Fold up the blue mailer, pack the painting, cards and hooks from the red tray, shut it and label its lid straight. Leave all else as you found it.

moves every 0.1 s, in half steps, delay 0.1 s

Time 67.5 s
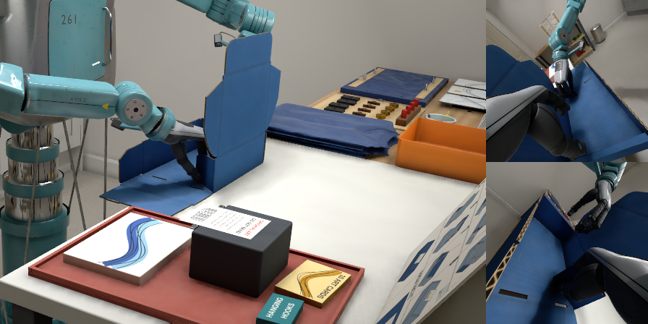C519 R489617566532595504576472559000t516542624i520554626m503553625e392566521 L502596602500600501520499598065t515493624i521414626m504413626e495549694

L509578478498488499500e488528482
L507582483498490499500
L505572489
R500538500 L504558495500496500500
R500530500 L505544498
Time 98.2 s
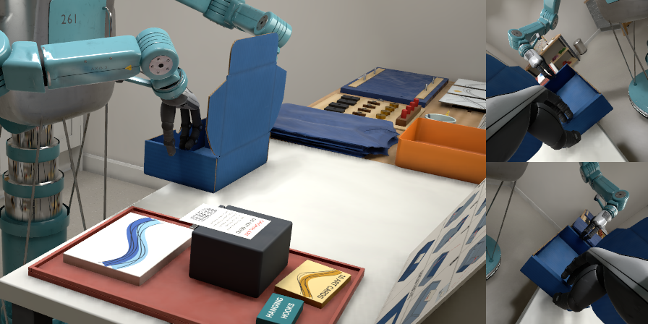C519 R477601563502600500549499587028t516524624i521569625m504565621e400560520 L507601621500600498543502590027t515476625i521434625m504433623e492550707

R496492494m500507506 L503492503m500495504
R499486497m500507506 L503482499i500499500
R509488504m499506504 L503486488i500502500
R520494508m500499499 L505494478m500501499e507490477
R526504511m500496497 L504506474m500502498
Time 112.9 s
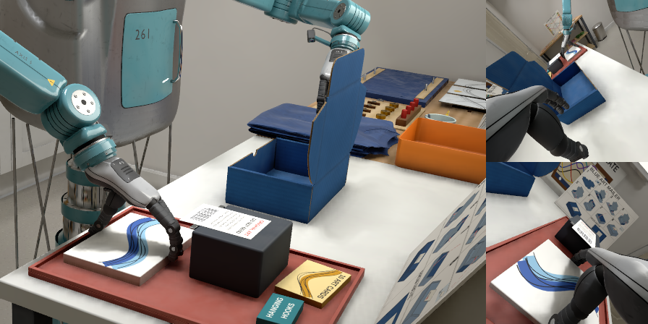C519 R468617485503600499591497460096t515473614i521619616m505619617e389525481 L554589609500600500525500597075t515498624i522409625m504408625e531542695

Rt500501499i500498499
Rt500506502i500494502m500497500
R497500501t500511505m500494503
R495490502i500493504
R492480503t499508504i499491504
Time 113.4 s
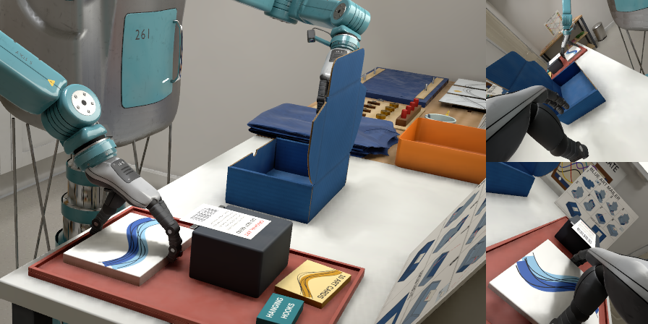C519 R468617485503600499591497460096t516475615i521617618m505617619e389525481 L554589609500600500525500597075t515498624i522409625m504408625e531542695

R492464503t499509504m500494502
R491450505t499510504i499490503m500493501
R491432505
R492420503t499511504i500489504m500492502
R497426503
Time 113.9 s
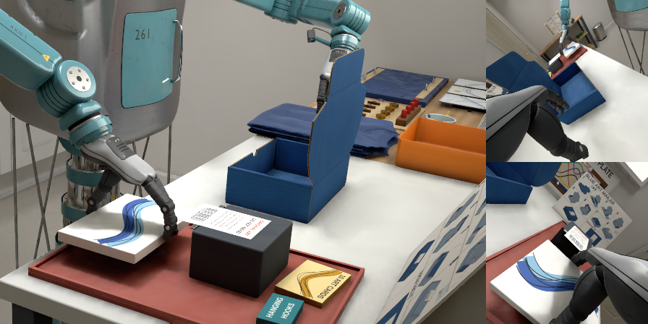C519 R466609486503600498591497460096t516476616i521617618m504617620e386515482 L554589609500600500525500597075t515498624i522409625m504408625e531542695

R505440504t499512504i500487505m500491502
R535460505t499513505i500486506
R565476509t499514505i500485506m500490503
R585488519
R589492532t500516505i499484505m500489502
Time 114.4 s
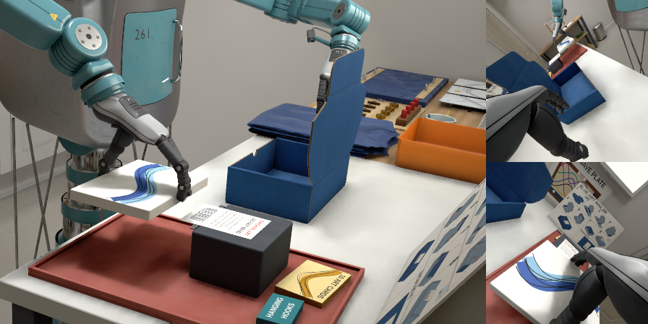C519 R472593487503600499591497460096t515476616i522617618m505617620e387510482 L554589609500600500525500597075t515498624i522409625m504408625e531542695

R581494555t500517506m500489502
R577496577501502498500
R579496599t499519506i499482506m500488502 L500500500
R584498618e636644536
R587498632t499520506e658620553
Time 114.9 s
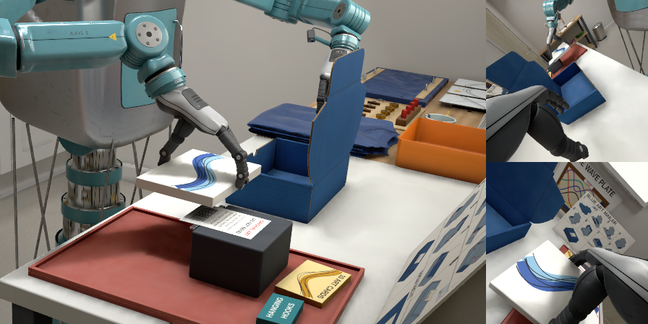C519 R493592504503600500591497459096t516477617i521617618m504617620e404549481 L553589609500600500525500597075t515498624i522409625m504408625e531542695

R586498639e665594571
R582498637e656568583
R577498629e639544589
R569498612e613524583
R560498596499500497500t498520506m501487503e589512573
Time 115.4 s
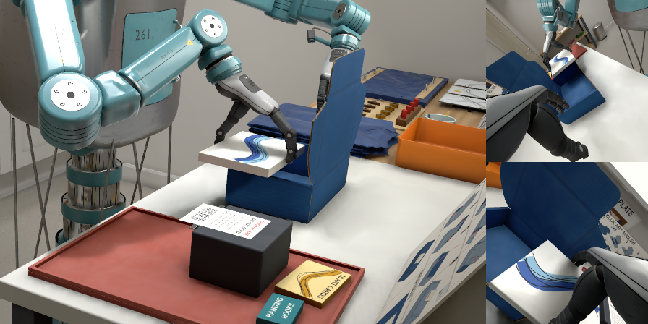C519 R513592535503600499591497459096t516477617i521617618m504617620e443572501 L554589609500600500525500597075t515498624i522409625m504408625e531542695

R553500578497500492500
R546502568493500484500
R540504562488500476500
R535504553486500471500
R521502532491500479500
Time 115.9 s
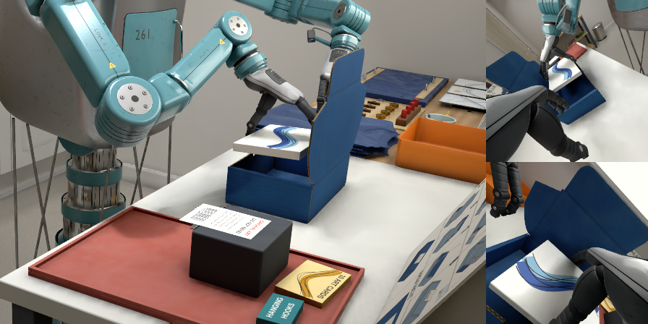C519 R528592559513599493590486459096t515477617i521617618m505617620e459574517 L554589609500600500525500597075t515498624i522409625m504408625e531542695

hold
R499500502
hold
R500500500
hold
hold
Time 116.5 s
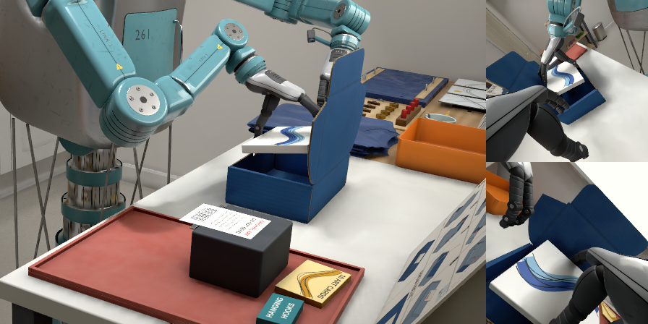C519 R531593563522597490588476459096t515477617i521617618m505617620e460575520 L554589609500600500525500597075t515498624i522409625m504408625e531542695

R501500498
Rt498519506i500481506
R500500500
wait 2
R503506499497500492500
R504512495493500484500
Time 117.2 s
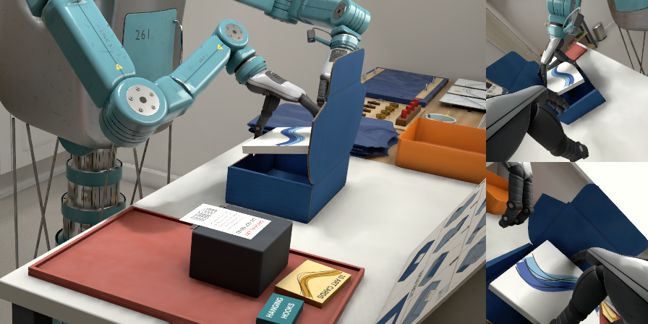C519 R531593563522597490588476459096t515477617i522617618m505617620e460576520 L554589609500600500525500597075t515498624i522409625m504408625e531542695

R504518495493500486500
R502522496495500491500
R501530498e490504494
R500534500
R500538500502500501500
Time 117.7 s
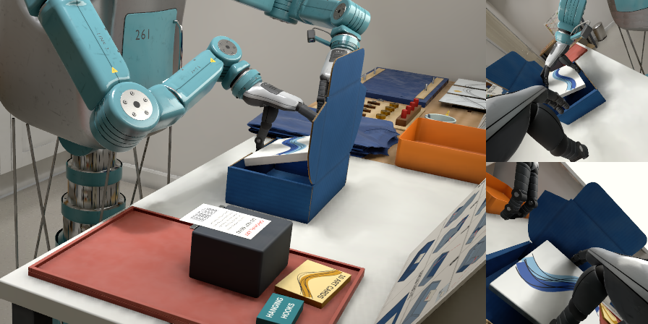C519 R532598562530594486586466460096t514477617i522617618m505617620e457577519 L554589609500600500525500597075t515498624i522409625m504408625e531542695

R500542500503500503500t500519506i499482506
R498540499502500505500 L498500495
R497536501502500505500 L495502487
R500534500503500508500 L485506468
R500534500506500511500 L474510446
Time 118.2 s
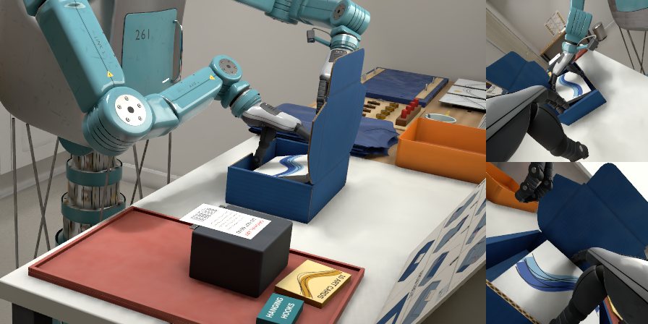C519 R532608562528595487586470460096t515477617i522617618m505617620e454580520 L553589608500600500525500597075t515498624i522409625m504408625e531542694

R501528498507500514500e503498499 L466514430
R502520501507498514500e507494499 L464518425
R503514499507500514500 L467522433
R502512501507500514500 L473526444
R502512501507500514500t501518506i498481506m499486503 L481536462
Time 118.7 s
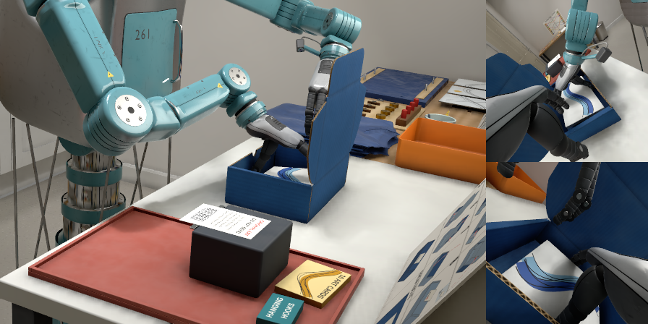C519 R532615562516598493589482459096t515477617i522617618m505617620e455580520 L545593591500600500525500597075t515498624i522409625m504408625e535546682

R503510499507500514500 L487546478
R501508498507500514500 L495558487
R500506500506500511500 L496562490e494522489
Rt498518506i500482506m501487503 L496556494
R500500500501500503500 L497544497
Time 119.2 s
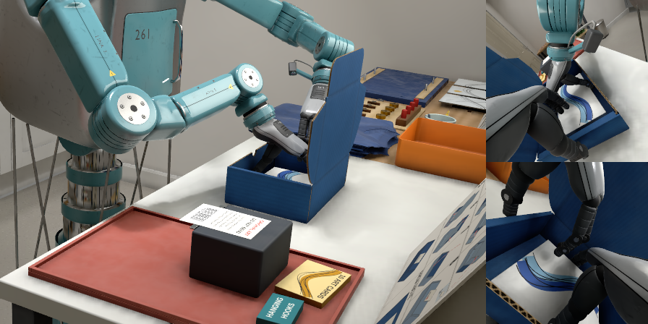C519 R532618562504600499591496458096t517477617i521617618m504616620e456579521 L543606585500600500525500597075t515498624i522409625m504408625e534553676

L500534500
L500528500
L500520500
L499512502
Lm500499501
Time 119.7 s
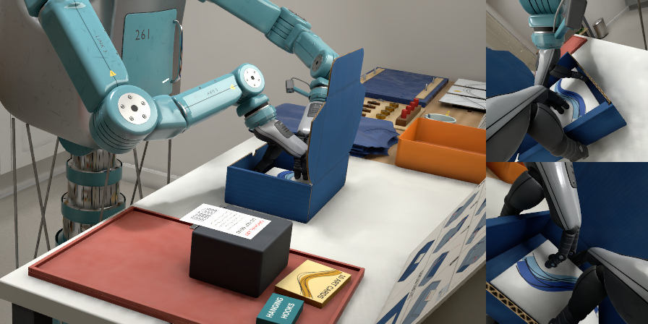C519 R532618562503600499591497458096t516477617i521617618m505616620e456579521 L542614584500600499525501597074t515498624i522409625m504409624e533556675

Rt497518506 Li499499500
Lm500498501
hold
Lm500498502
R500500500t499509504i500491504m500493502 Li500499500
Rt501500500i500501500m500500501 Lm500497502
Rt499499499i500501499m500501499 L499512502
R500498500498500499500t502498498i500501498m500501498
R500496500t500497498i500501499m500502498 Li500501500m500496501
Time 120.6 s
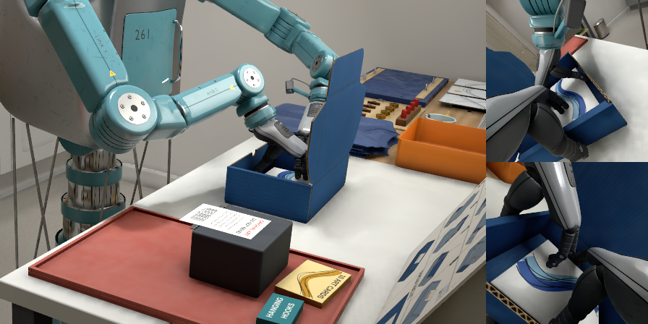C519 R532618562503600499591497458096t515476617i521619617m504618620e456579521 L542614584500600498525502597075t515498624i521408625m504410625e533556675

R500494500499498497500t499497498 L498512504
R500490500498498495500t500496498m500501498
R500488500496500490500t500495497m500501498 Lm499496501
R500486500493500486500t500494497 Lm499496501
R497486501493500486500m500502499 Lm499496501
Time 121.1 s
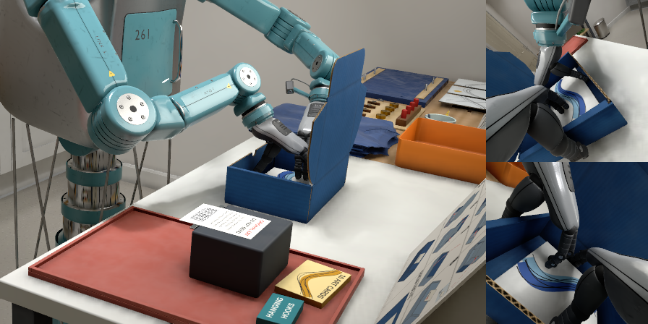C519 R532617562508600497590491458096t515476616i521620616m504618618e456579521 L542614584500600498525502597075t515498624i521408625m504409625e533556675

R497482501493500486500t500494497
R497476501493500486500
R497470501493500484500m500500501e501494492
R497462501493500484500t500495497 Lm500495501
R498466499495500487500
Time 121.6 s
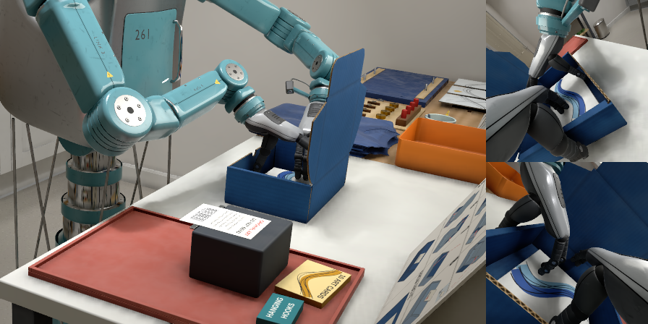C519 R532611562522597490588475459096t515474615i521620616m504620617e454580520 L542614584500600498525502597075t515498624i521408625m504409625e533556675

R498484499496500494500t501495497
R500498500t501496497
hold
Rt500497497 Lm499495502
R500496500t500497498i500495503m500495502
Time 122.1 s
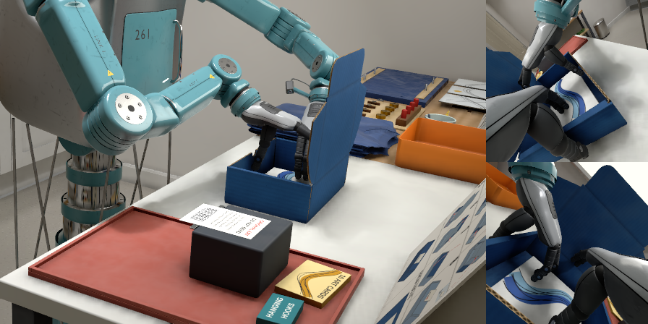C519 R532607562529595487586469460096t516472614i521620616m504620618e455579519 L542614584500600498525502597075t515498624i521408625m504408625e533556675

R500476500502500505500t500504502i500493504m500493503
R497456501504500510500t500507505m500494503
R498450499507500514500t500508505i500497502
R496458498508500516500t500502501i500496501 L499508502m500495501
R494466493508500516500t500495496i500499500 L499488502
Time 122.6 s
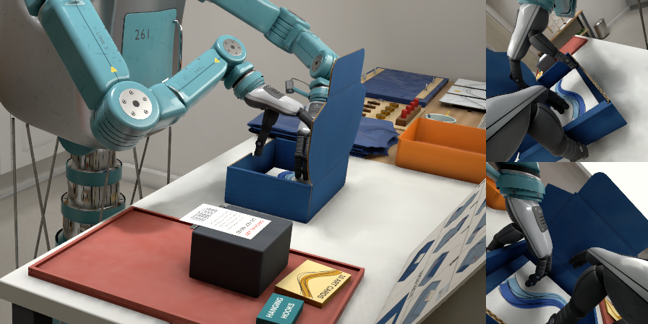C519 R531598562522597490588476459096t516480619i521613620m504613621e457577519 L542614584500600498525502597075t515498624i521408625m504408626e533556675

R488476487508500518500t500498499e513484490 L500460504
R475480466510500519500t499504502i500500501m500499500e496484472 L502426505m500500499
R463486448509500521500t500514505i500493502m500495501 L505408509m500503499
R461492447508500518500t500502501i500501500m500501500 L506422511m500504499
R468496457505500513500t500502501i500498501m500499501 L510446519
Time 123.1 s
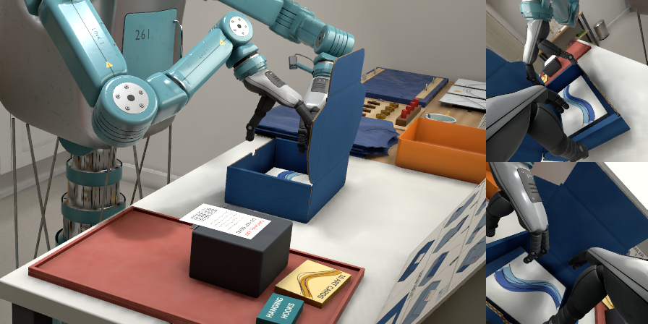C519 R525593555505600498591495458096t515485620i521608622m504610622e458574514 L543599585500600499525500597076t515498624i521408625m504406626e535550677

R482500475503500508500t500496499i500504499m500503500 L517464537
R493500491 L527472556
L537480578
L545486596e480474570
L552490610e474472576
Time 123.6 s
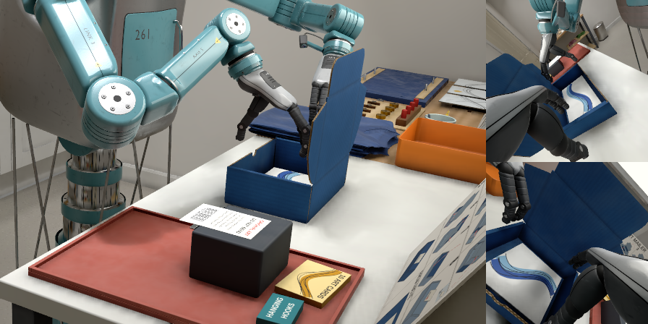C519 R521592550500600500591500458096t515482619i521612621m504613622e454573510 L549591600500600500525500597075t515498624i521408625m504408625e534545687

L554492612e472476569
L534498574
L513500527
hold
L501500498
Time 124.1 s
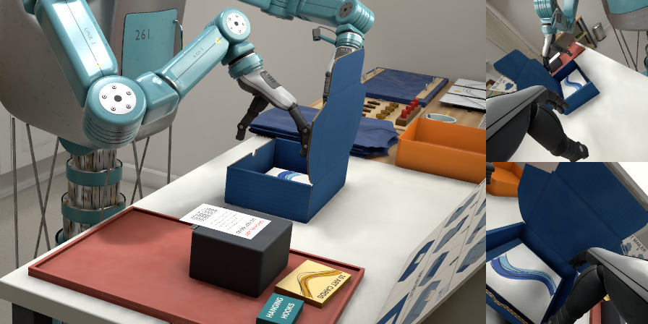C519 R521592550500600500591500458096t515482619i521612621m504613622e454573510 L558589618500600500525501597075t515498624i521409625m504408625e528540700

hold
hold
B499499501
B499491508
B498476521
B498461535
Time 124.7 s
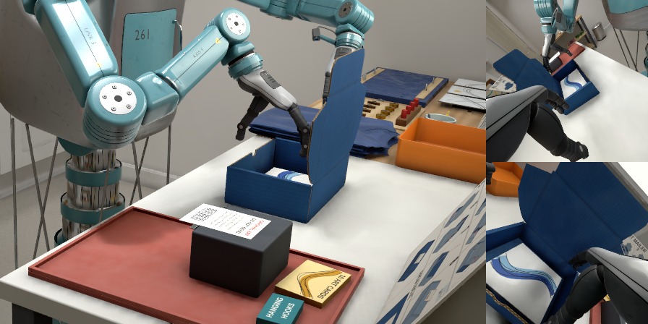C519 R521593550500600500591500459096t515482619i521612621m504613622e454573509 L557589618500600500525500597075t515498624i521409625m504408625e527540700

B498452543
B498449545
B498454540
B498466531
B499483517
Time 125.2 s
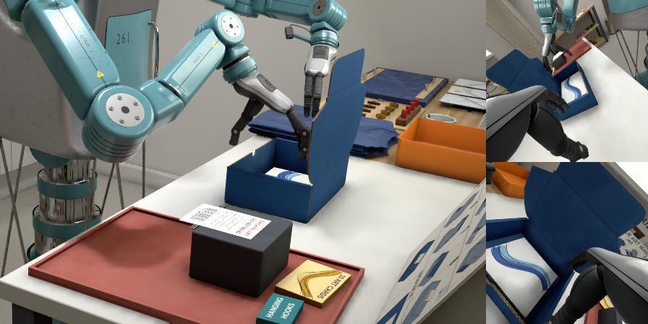C519 R519592543500600500596500473096t515482619i521612621m504613622e459573492 L544589615500600500510500600075t515498624i521409625m504408625e502540692

hold
hold
hold
hold
hold
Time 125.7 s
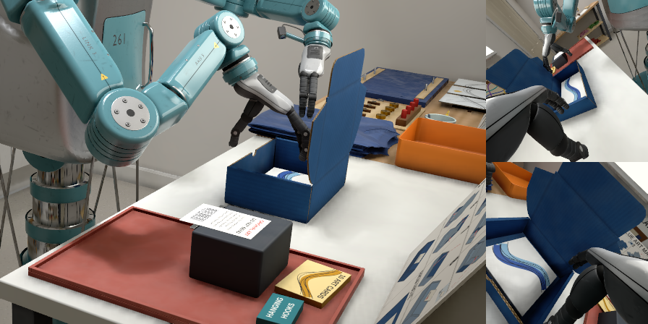C519 R519593542500600500597500476096t515482619i521612621m504613622e461573490 L542589616500600500507500600075t515498624i521409625m504408625e498540691

hold
R480498459500472500500
R457496420500444500500
R445496402501434498500
R449496408501436498500
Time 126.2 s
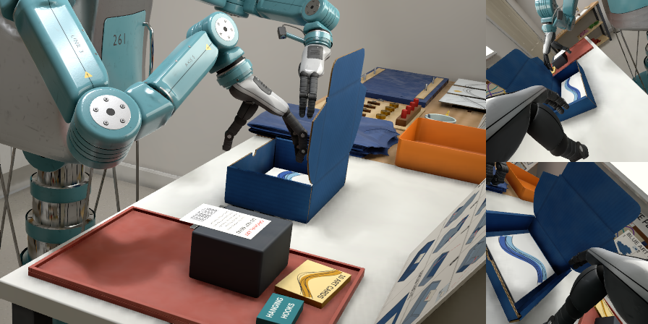C519 R515592534500600500600500495096t515482619i521612621m504613622e453571478 L542589616500600500507500600075t515498624i521409625m504408625e498540691

R455498415500438500500
R458498418500442500500
R460498423502448501500
R465498432503454499500
R471498439501460498500
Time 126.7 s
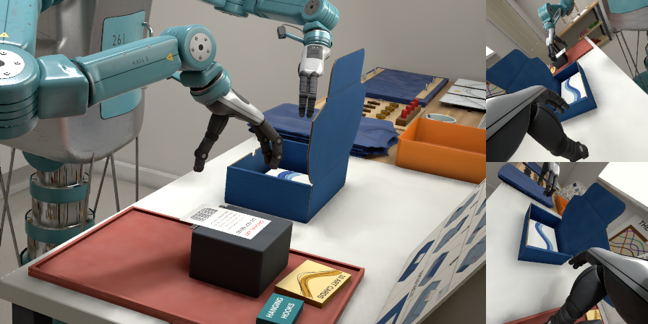C519 R503592512501600500588499547096t515482619i521612621m504613622e427553455 L542589615500600500507500600075t515498624i521409625m504408625e498540691

R477500445500466500500
R491500449499470502500
R506502448500472500500
R531504439500474500500
R556506432500476500500
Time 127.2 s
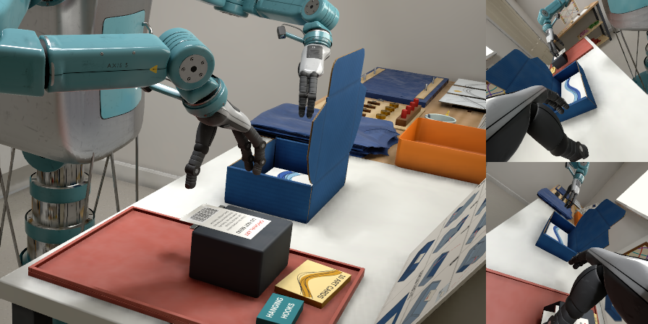C519 R500591497501600501570498572096t515482619i521612621m504613622e418543450 L542589616500600500507500600075t515498624i521409625m504408625e498540691

R580508425500478500500
R594510422498480499500
R598510430497484501500
R596510440497490501500
R591508446497492501500
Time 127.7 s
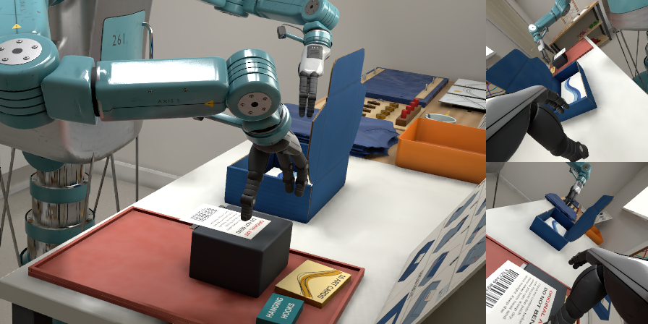C519 R520593479501600502555497584096t515482619i521612621m504613622e439551457 L542589615500600500507500600075t515498624i521409625m504408625e498540691

R559506466
R524502488
hold
hold
hold
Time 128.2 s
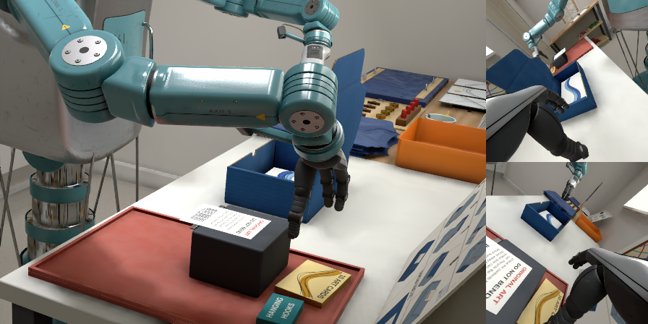C519 R533594472500600502552498586096t515482619i521612621m504613622e455549464 L542589615500600500507500600075t515498624i521409625m504408625e498540691

R499534497
R497564497
R497574497e500520511
R497564497
R498552499
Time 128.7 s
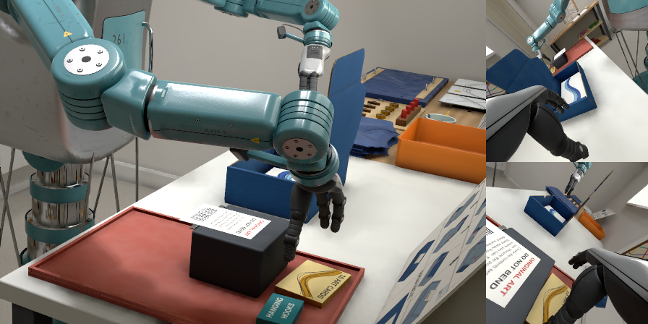C519 R533605471500600502552499586096t515482619i521612621m504613622e455553466 L542589615500600500507500600075t515498624i521409625m504408625e498540691

R500542500
R501534498
R500530500
R498520499
R500510500
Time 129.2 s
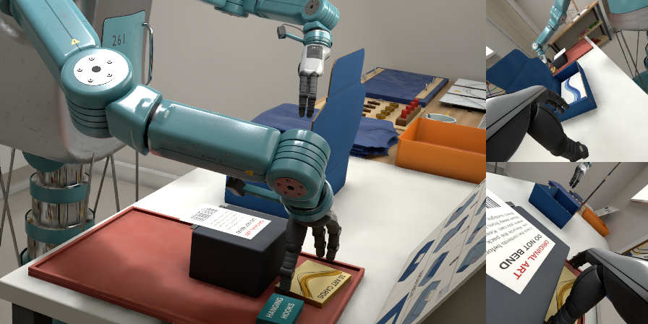C519 R533616471500600502552498585096t515482619i521612621m504613622e457556469 L542589615500600500507500600075t515498624i521409625m504408625e498540691

hold
hold
R500500500
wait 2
Rt500505503i500494503m500493503
Rt500510505i500489505m500488503
Rt500511504i500488504m500487502
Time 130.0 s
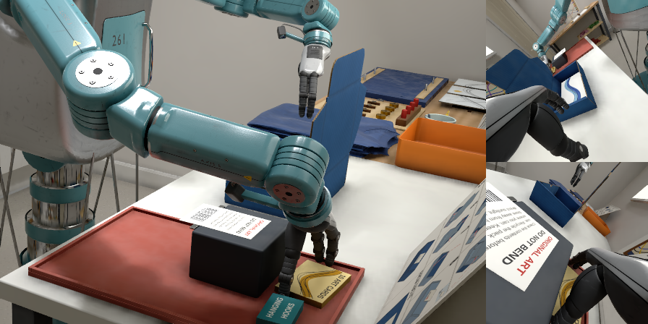C519 R532617471500600501552499586096t515482620i521611621m504611623e457556470 L542589615500600500507500600075t515498624i521409625m504408625e498540691

Rt500498499i500490502m500489501
Rt500500499i500502500m500499501
Rt500510503i500501500m500499501
Rt500519505i500497501m500497501
Rt500520505i500490503m500494501
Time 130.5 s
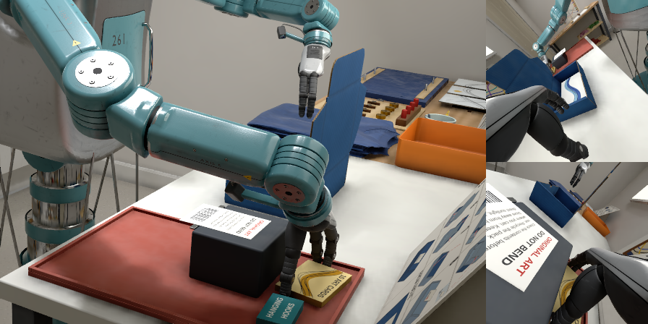C519 R532617471501600502552498586096t515486622i521605624m505603625e457556469 L542589616500600500507500600075t515498624i521409625m504408625e498540691

R501492503m500493501
R501474503
R500448500m500492501
R501422498
R500412500
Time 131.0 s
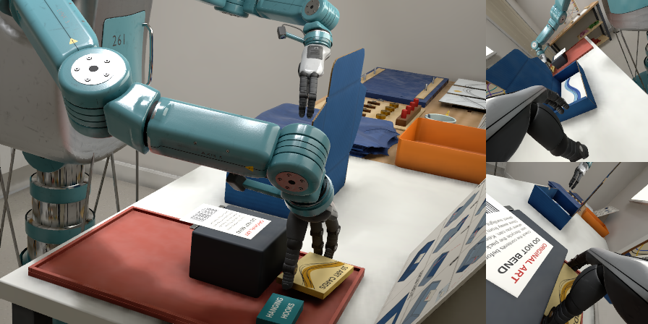C519 R532612471500600501552499586096t515489623i521605625m505604625e456555468 L542589615500600500507500600075t515498624i521409625m504408625e498540691

R500418500
R492438503
R480462511500502500500
R455480525501506498500e436498467
R423488542501510498500
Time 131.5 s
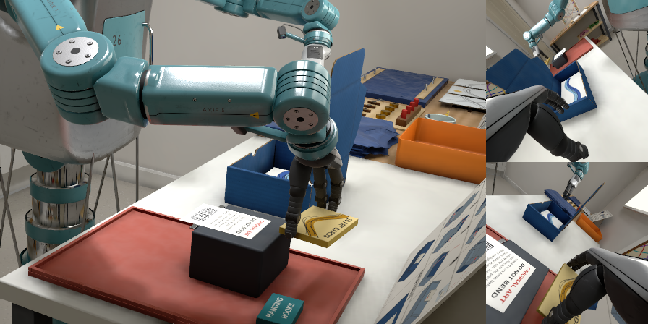C519 R531594472501600501552499585096t515489623i521604625m505604625e452550462 L542589616500600500507500600075t515498624i521409625m504408625e498540691

R396492555502514501500
R380494568502520501500
R379494574502524501500
R395496572502526501500
R427496563502528501500
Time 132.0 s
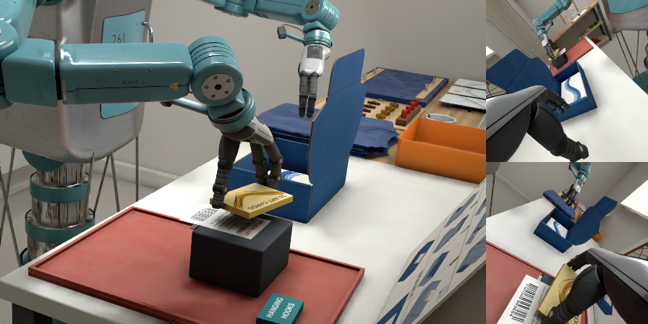C519 R505591486501600500565499576096t515489623i521604625m505604625e421544451 L542589615500600500507500600075t515498624i521409625m504408625e498540691

R469498554504530502500
R507498561504536502500
R538500587502544501500
R557498614500552500500
R571498634500560500500
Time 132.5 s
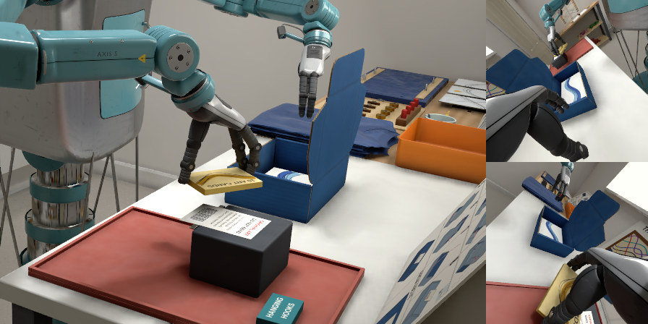C519 R498591504501600500585499553096t515489623i521604625m505604625e418544451 L542589615500600500507500600075t515498624i521409625m504408625e498540691

R574496642501564498500e664616608
R571496639501564498500e660588632
R564496623501558498500
R554500602498552499500
R545506581498546499500
